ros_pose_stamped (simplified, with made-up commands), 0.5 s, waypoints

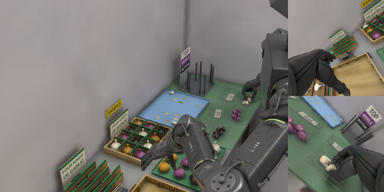R 115 -612 20, 0 1 -100, 97 -25 0, 13, tips 12 24 105, 20 50 106, 5 48 106, -8 34 51, -17 33 46. L 436 180 198, 0 0 -100, -100 0 0, 81, tips 13 10 103, 18 -89 104, 3 -90 105, -11 -90 102, -24 -88 86. Base. Camera 264 1099 1033, 20 -83 -52, -98 -22 -3
right_pose: {position: {x: 0.1150, y: -0.6123, z: 0.0201}, orientation: {x: -0.791, y: -0.612, z: -0.003, w: 0.002}}
right_gripper: {position: 0.0128}
right_thumb: {thumb_x: 0.0124, thumb_y: 0.0236, thumb_z: 0.1048}
right_index: {index_x: 0.0205, index_y: 0.0502, index_z: 0.1058}
right_middle: {middle_x: 0.0055, middle_y: 0.0477, middle_z: 0.1055}
right_ring: {ring_x: -0.0079, ring_y: 0.0337, ring_z: 0.0511}
right_little: {little_x: -0.0174, little_y: 0.0329, little_z: 0.0464}
left_pose: {position: {x: 0.4361, y: 0.1804, z: 0.1984}, orientation: {x: 0.707, y: -0.707, z: -0.001, w: 0.001}}
left_gripper: {position: 0.0806}
left_thumb: {thumb_x: 0.0127, thumb_y: 0.0103, thumb_z: 0.1033}
left_index: {index_x: 0.0177, index_y: -0.0890, index_z: 0.1043}
left_middle: {middle_x: 0.0034, middle_y: -0.0895, middle_z: 0.1052}
left_ring: {ring_x: -0.0105, ring_y: -0.0901, ring_z: 0.1021}
left_little: {little_x: -0.0236, little_y: -0.0879, little_z: 0.0857}
base: {forward: 0.0000, left: 0.0000, turn_left: 0.000}

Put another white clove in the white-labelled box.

right_pose: {position: {x: 0.1146, y: -0.6116, z: 0.0160}, orientation: {x: -0.794, y: -0.608, z: 0.000, w: -0.001}}
right_gripper: {position: 0.0253}
right_thumb: {thumb_x: 0.0123, thumb_y: 0.0200, thumb_z: 0.1047}
right_index: {index_x: 0.0203, index_y: 0.0582, index_z: 0.1058}
right_middle: {middle_x: 0.0055, middle_y: 0.0569, middle_z: 0.1054}
right_ring: {ring_x: -0.0079, ring_y: 0.0333, ring_z: 0.0525}
right_little: {little_x: -0.0172, little_y: 0.0329, little_z: 0.0472}
left_pose: {position: {x: 0.4363, y: 0.1804, z: 0.1984}, orientation: {x: 0.707, y: -0.707, z: 0.000, w: 0.000}}
